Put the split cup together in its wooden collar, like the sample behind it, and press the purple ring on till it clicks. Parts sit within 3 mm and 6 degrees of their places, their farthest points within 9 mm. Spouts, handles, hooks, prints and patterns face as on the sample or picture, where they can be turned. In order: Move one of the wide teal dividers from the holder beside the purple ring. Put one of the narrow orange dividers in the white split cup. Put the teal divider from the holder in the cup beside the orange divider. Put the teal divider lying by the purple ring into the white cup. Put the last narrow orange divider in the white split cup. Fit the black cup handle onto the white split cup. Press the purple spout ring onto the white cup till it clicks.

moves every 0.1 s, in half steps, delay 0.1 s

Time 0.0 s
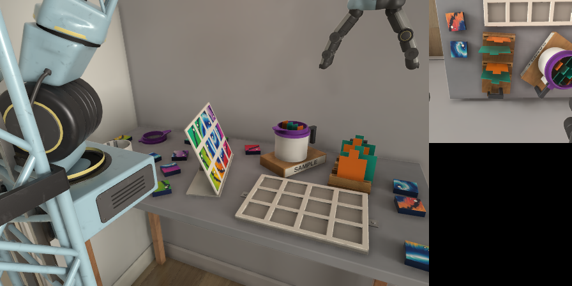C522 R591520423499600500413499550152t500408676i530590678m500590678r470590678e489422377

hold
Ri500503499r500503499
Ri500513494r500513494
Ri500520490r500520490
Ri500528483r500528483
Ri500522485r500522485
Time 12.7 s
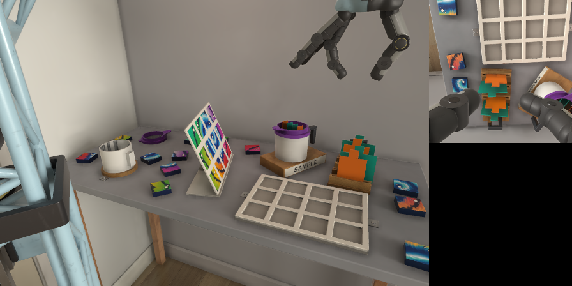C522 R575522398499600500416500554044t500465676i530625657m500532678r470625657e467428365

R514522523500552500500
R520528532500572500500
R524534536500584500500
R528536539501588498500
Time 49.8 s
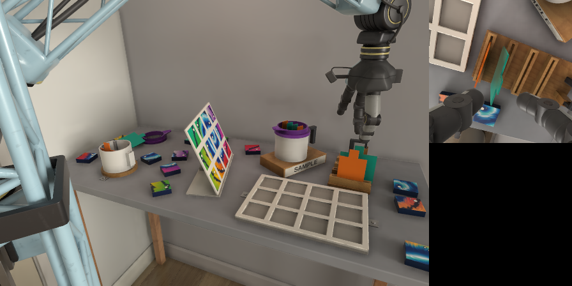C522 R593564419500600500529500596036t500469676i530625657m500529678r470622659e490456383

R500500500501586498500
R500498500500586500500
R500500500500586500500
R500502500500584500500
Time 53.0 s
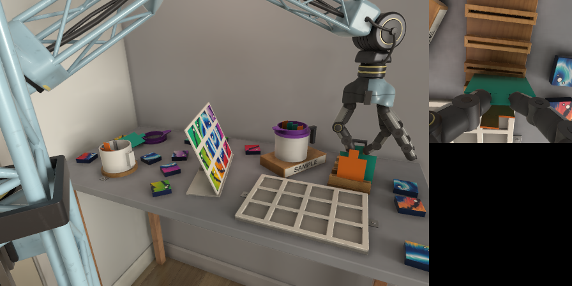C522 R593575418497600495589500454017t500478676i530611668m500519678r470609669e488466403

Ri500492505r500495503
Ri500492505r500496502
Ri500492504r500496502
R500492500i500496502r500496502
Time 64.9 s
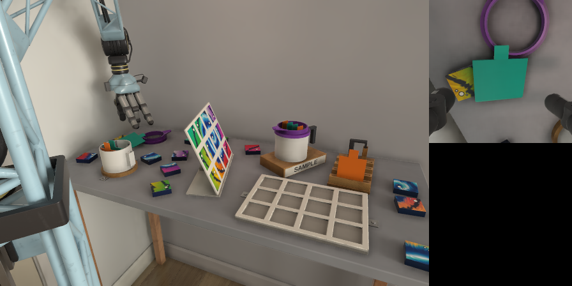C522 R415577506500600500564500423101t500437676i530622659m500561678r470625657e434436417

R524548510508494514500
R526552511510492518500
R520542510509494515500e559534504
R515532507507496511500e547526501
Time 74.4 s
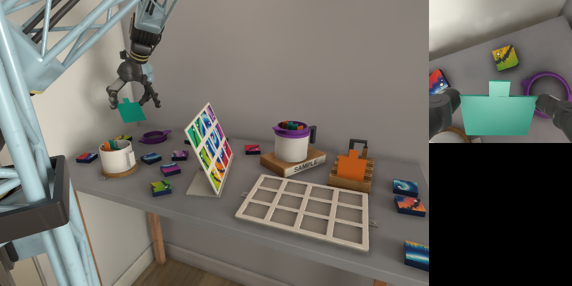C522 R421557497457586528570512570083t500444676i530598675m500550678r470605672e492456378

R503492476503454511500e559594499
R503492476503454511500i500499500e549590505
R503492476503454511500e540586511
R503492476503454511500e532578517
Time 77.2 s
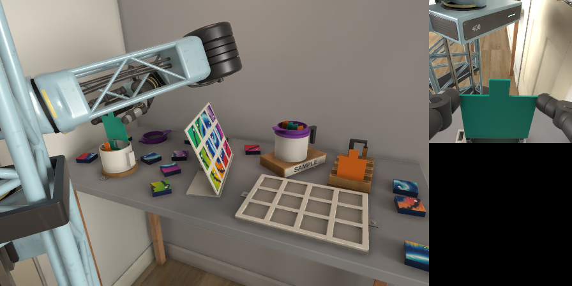C522 R419558459455532416412501547083t500444676i530597675m500550678r470605672e500512415

hold
hold
hold
R501502498499498502500
R501504498496498502500
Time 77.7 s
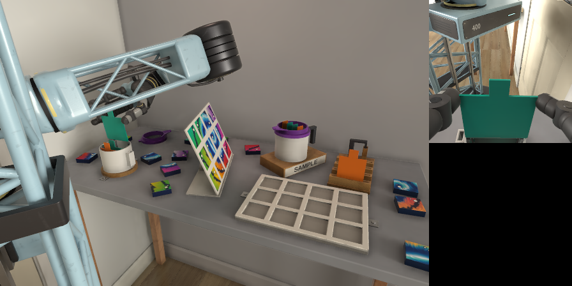C522 R420559459455532416412501548083t500444676i530597675m500550678r470605672e499511415

R501508498492498505500
R501508498491500504500
R501508498493500503500
R500506500496500502500
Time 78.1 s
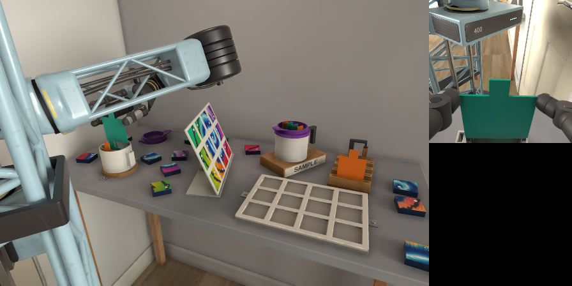C522 R420560458455527415412501547083t500444676i530597675m500550678r470605672e499514416

R498504499497498501500
hold
hold
hold
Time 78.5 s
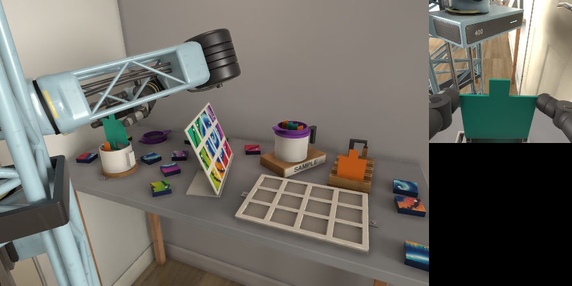C522 R420561458456525414411501546083t500444676i530597675m500550678r470605672e499515417

hold
R500500500
R502502501500502500500
R502504501
R500506500
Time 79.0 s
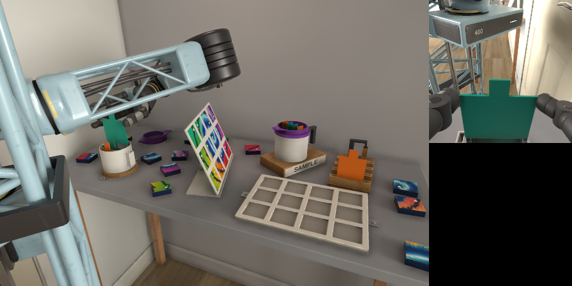C522 R420561458455525414412501547083t500444676i530597675m500550678r470605672e499515417

R498508499
R498508499
R500506500
R500506500
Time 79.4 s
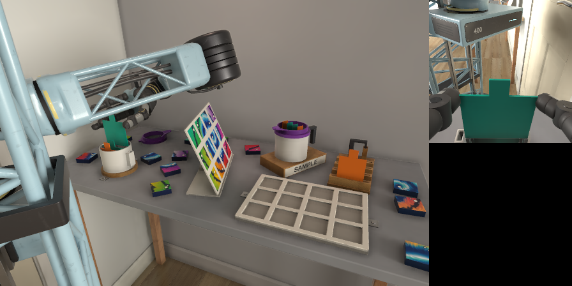C522 R420563458455525414412501547083t500444676i530597675m500550678r470605672e499516417

R500506500
hold
hold
hold
R500516500
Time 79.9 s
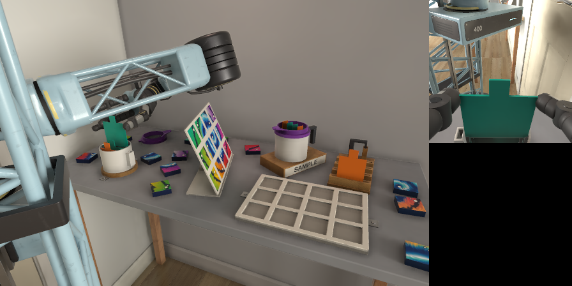C522 R420563458455525414412501547083t500444676i530597675m500550678r470605672e499516417

R500532500
R500546500
R500548500
R500544500e494510510
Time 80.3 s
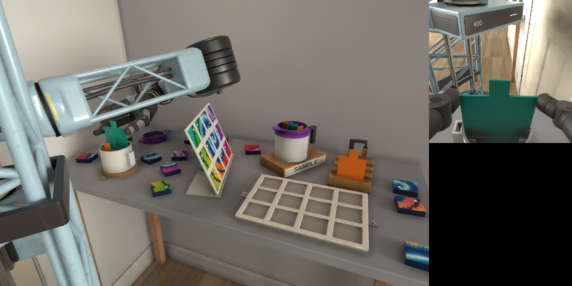C522 R420569458455525414412501547083t500444676i530597675m500550678r470605672e499519417

R500536500500500500500e489490514
R500522500e490486513
R500514500e495492504
hold
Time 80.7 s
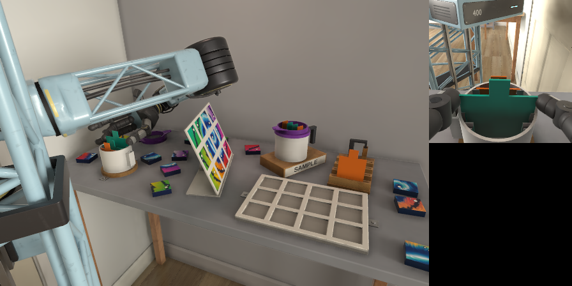C522 R420576458455524414412501547083t500444676i530597675m500550678r470605672e497520420

hold
hold
hold
Rt500505500m500494500
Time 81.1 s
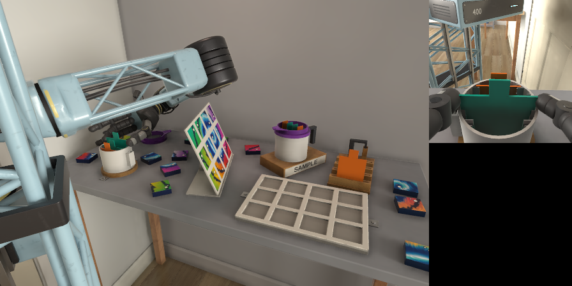C522 R420577458455524414412501547083t500444676i530597675m500550678r470605672e497519420

Rt500502500m500498500
Rt500499500m500501500
hold
Rt500499500
Rt500498500m500501500
Rt500496500m500503500
Rt500495500m500505500
Rt500497500i500508496m500505500r500506496
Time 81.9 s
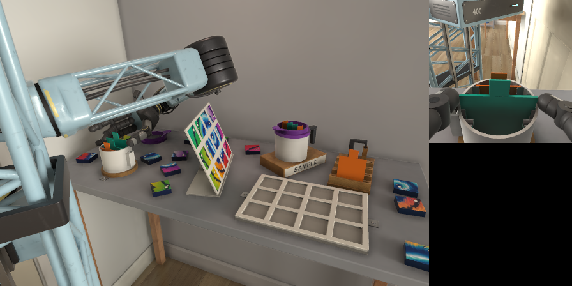C522 R420577458455525414412501547088t500441676i530597675m500553678r470605672e497519420

Rt500499500i500516491m500504500r500512492
Rt500501500i500516490r500512491
R500492500i500516489r500511492
R501482503i500513491r500505496
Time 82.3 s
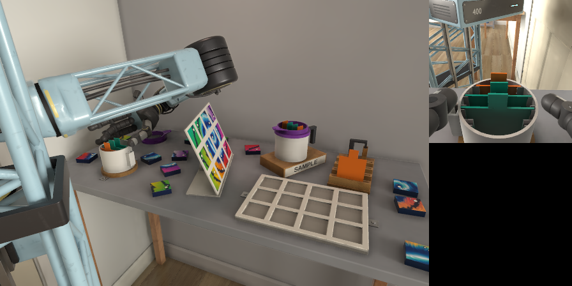C522 R420577458455525414412501547095t500439676i530610668m500558678r470615665e497519420

R506466509i500509493r500506495
R512456515i500506495r500505496
R515456521r500505496e491462504
R515464521r500505496e472432518
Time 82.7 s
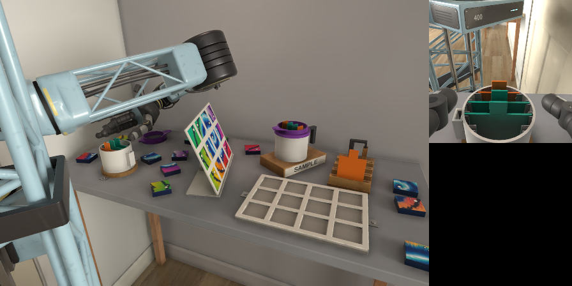C522 R421573460455525414412501547095t500439676i530622659m500558678r470619662e497515420

R513476517r500504496e468430520
Re481460512
R502496501r500503497
Rr500503497
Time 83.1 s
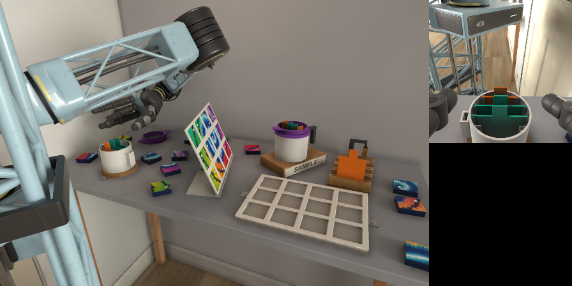C522 R424566463455525414412501547095t500439676i530624657m500558678r470622660e492505423

hold
R500496500t500502500m500498500
R500478500t500505500m500495500e487464501
R500462500t500509500m500491500e475434503
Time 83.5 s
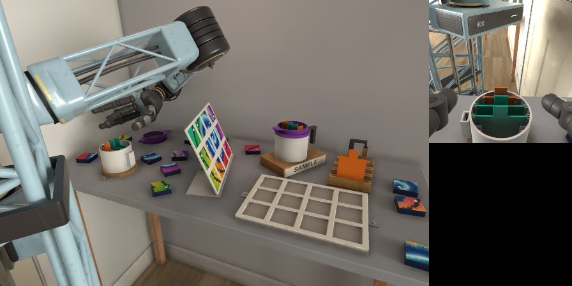C522 R424566463455524414412501547095t500439676i530624657m500558678r470621661e492504423

R500458500t500511500m500489500e474430500
R501468498500502500500t500509500m500488500e479446499
R503472499500502500500t500508500m500488500e479450499
R503472499t500509500m500488500e472444499
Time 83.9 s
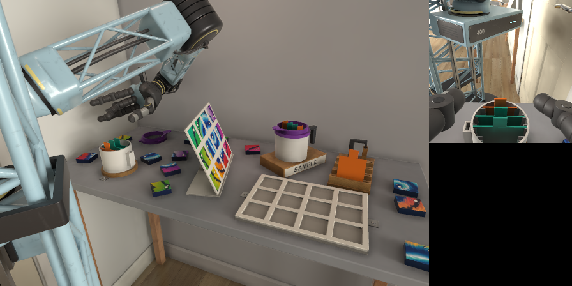C522 R424559463454525414412501547074t500449676i530624657m500547678r470621661e488492423

R503472499t500511500m500488500e462436504
R501474498500502500500t500512500m500489500e439416511
R513470494502508497500t500512500m500495500e436402500
R542468486506522490500t500501500e473408460
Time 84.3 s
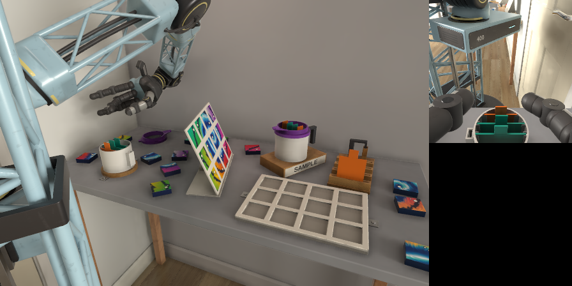C522 R425553463453525415412501548050t500460676i530624657m500533678r470621661e480479424

R574468476510536487500t500504499i500497502m500493498r500502498e515422420
R592472470514546485500t500502500i500501500m500498500r500504496e532428395
R590474469514548485500t500501500m500499500e529430389
R588474468513548482500t500504499i500499501m500496499r500503497e522432389
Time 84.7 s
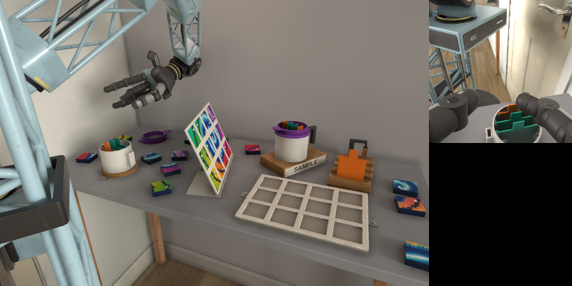C522 R437548460438533429425504566039t500465676i530623658m500527677r470620662e479462411

R591476467513548482500t500502500i500501499m500501500r500505495
R591476467515548483500t500501500m500499500r500505495
R589476466512548484500t500504499i500497502m500496499r500503497
R588480468511548483500t500502500i500501500m500502500r500506495
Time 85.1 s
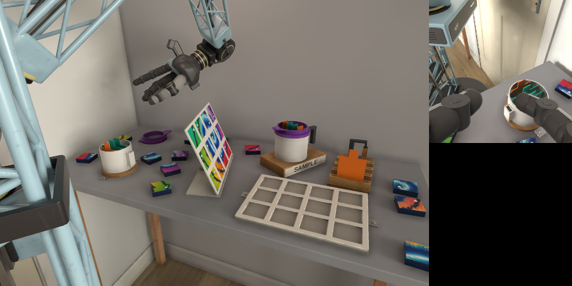C522 R454543454423547456452503588036t500467676i530624657m500527677r470619662e482449389

R588486468507548481500m500503501e468442430
R586490469503548480500m500504501e448440458
R586494469499548478500e438442478
R586496469499546478500e441450485
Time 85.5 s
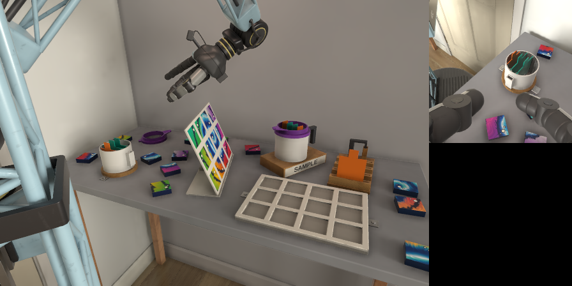C522 R472540448420559486485503599036t500469675i530625657m500528678r470624658e476437374

R586496469499546478500e449458480
R585496470498548477500e452464482
R583498469498548477500e459468479
R583498469497548479500e460470482
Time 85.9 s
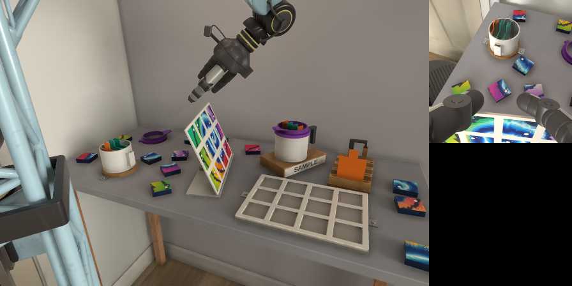C522 R490540442429570511519504598036t500469675i530625657m500529678r470625657e465429371

R583498469497548479500e462474488
R584498472493548481500e468480492
R584498472488548481500
R584498472485548483500
